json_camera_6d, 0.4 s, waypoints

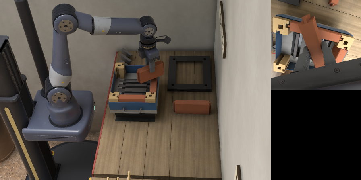R 67 -103 1851, 8 72 69, 44 60 -67, 28. Base. Camera 1465, -8 -71 -69
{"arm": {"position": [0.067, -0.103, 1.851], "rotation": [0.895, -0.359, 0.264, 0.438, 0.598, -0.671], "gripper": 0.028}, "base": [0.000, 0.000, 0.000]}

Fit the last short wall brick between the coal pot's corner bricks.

{"arm": {"position": [0.007, -0.173, 1.934], "rotation": [0.996, -0.024, -0.084, -0.043, 0.702, -0.711], "gripper": 0.000}, "base": [0.000, 0.000, 0.000]}
